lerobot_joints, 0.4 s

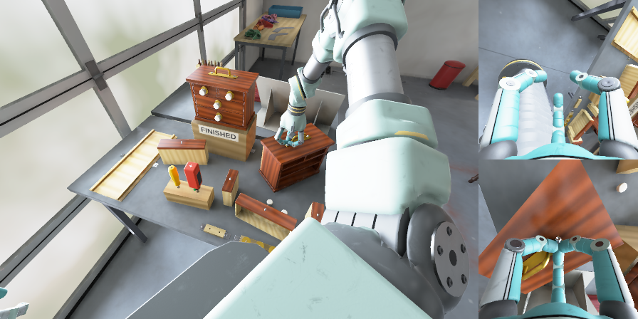R joints -50 137 -21 88 -24 36 132, 401 -570 987, 0 1 -100, 100 9 0, 0, tips 0 -9 132, 7 4 132, -7 4 132. L joints 60 66 -60 136 105 -104 -88, 405 268 1050, 28 -14 -95, 95 -8 29, 43, tips 0 30 147, 26 -15 147, -26 -15 147. Torso joints 476. Base. Head -40 47. Camera 87 -52 1511, 52 -44 -73, -64 -77 0
{"right_j1.pos": -50.2, "right_j2.pos": 137.5, "right_j3.pos": -20.7, "right_j4.pos": 87.9, "right_j5.pos": -23.5, "right_j6.pos": 36.4, "right_j7.pos": 131.6, "right_grip.pos": 0, "right_thumb_x.pos": 0.0, "right_thumb_y.pos": -8.7, "right_thumb_z.pos": 132.2, "right_index_x.pos": 7.1, "right_index_y.pos": 4.2, "right_index_z.pos": 132.4, "right_middle_x.pos": -6.6, "right_middle_y.pos": 3.9, "right_middle_z.pos": 131.8, "left_j1.pos": 60.4, "left_j2.pos": 66.3, "left_j3.pos": -59.7, "left_j4.pos": 136.0, "left_j5.pos": 104.9, "left_j6.pos": -103.7, "left_j7.pos": -87.7, "left_grip.pos": 30, "left_thumb_x.pos": 0.0, "left_thumb_y.pos": 29.6, "left_thumb_z.pos": 146.7, "left_index_x.pos": 25.7, "left_index_y.pos": -14.7, "left_index_z.pos": 146.5, "left_middle_x.pos": -25.8, "left_middle_y.pos": -14.7, "left_middle_z.pos": 146.7, "t1.pos": 475.7, "forward.pos": 0.0, "left.pos": 0.0, "turn_left.pos": 0.0, "pan.pos": -40.0, "tilt.pos": 47.0}

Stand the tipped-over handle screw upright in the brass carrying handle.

{"right_j1.pos": -50.2, "right_j2.pos": 137.5, "right_j3.pos": -20.7, "right_j4.pos": 87.9, "right_j5.pos": -23.6, "right_j6.pos": 36.5, "right_j7.pos": 131.6, "right_grip.pos": 4, "right_thumb_x.pos": 0.0, "right_thumb_y.pos": -11.9, "right_thumb_z.pos": 132.3, "right_index_x.pos": 10.1, "right_index_y.pos": 5.5, "right_index_z.pos": 132.5, "right_middle_x.pos": -9.8, "right_middle_y.pos": 6.0, "right_middle_z.pos": 132.0, "left_j1.pos": 60.4, "left_j2.pos": 66.3, "left_j3.pos": -59.7, "left_j4.pos": 136.0, "left_j5.pos": 104.9, "left_j6.pos": -103.7, "left_j7.pos": -87.8, "left_grip.pos": 30, "left_thumb_x.pos": 0.0, "left_thumb_y.pos": 29.3, "left_thumb_z.pos": 146.4, "left_index_x.pos": 25.9, "left_index_y.pos": -14.8, "left_index_z.pos": 146.5, "left_middle_x.pos": -26.3, "left_middle_y.pos": -15.2, "left_middle_z.pos": 146.4, "t1.pos": 475.7, "forward.pos": -0.1, "left.pos": 0.0, "turn_left.pos": 0.0, "pan.pos": -39.9, "tilt.pos": 47.0}
